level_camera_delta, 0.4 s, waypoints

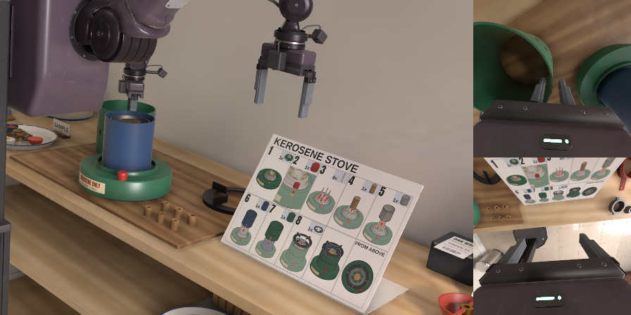R 130 304 1404, 0 100 0, 73 0 -69, 110. L -263 547 2085, 0 100 0, 29 0 -96, 26. Base. Camera 703, 4 29 96, 99 -12 0

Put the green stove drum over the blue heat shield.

R500500500 L499501500500500500474 B500500500
